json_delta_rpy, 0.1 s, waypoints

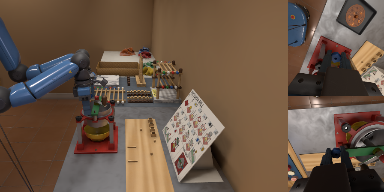R 512 -43 237, 7 4 -100, -1 100 4, 25. L 519 241 197, 13 -1 -99, 97 20 13, 25. Base. Camera 553 -976 683, 21 90 -37, 98 -21 4

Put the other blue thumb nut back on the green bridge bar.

{"right": {"position": {"x": 12.5, "y": 26.5, "z": 9.1}, "rotation": {"roll": -1.9, "pitch": 3.1, "yaw": 9.2}, "grip": 0.10}, "left": {"position": {"x": 15.1, "y": -26.8, "z": 28.5}, "rotation": {"roll": -3.3, "pitch": 2.4, "yaw": 31.5}, "grip": 0.09}, "base": {"forward": 0.1, "left": 0.2, "turn_left": 0.0}}
